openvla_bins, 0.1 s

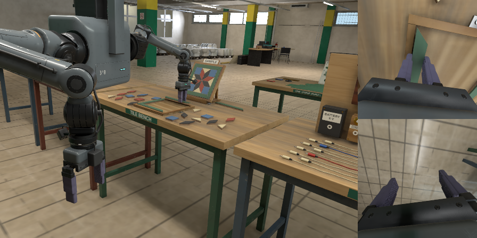R -247 183 735, -5 95 30, 41 -25 87, 94. L 21 -123 1787, -5 95 30, -70 18 -69, 26. Base. Camera 460, 5 -95 -30

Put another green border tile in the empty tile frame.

128 128 128 128 128 128 255 128 130 128 128 128 128 0 128 128 128
